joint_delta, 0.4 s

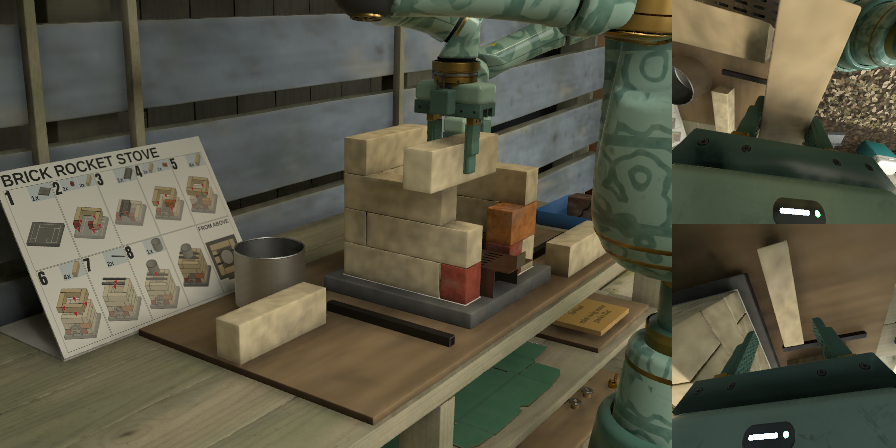R joints 89 33 -111 81 -112 79 26, 510 -207 170, -1 0 -100, 1 -100 0, 76. L joints 99 47 -105 133 -124 96 -32, 324 170 279, 0 0 -100, -100 -1 0, 49. Torso joints 425. Base. Camera -297 1232 528, 60 -75 -27, -78 -62 0

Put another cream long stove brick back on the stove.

R418428512322523448425500 L434306518426461495630490 B500500500
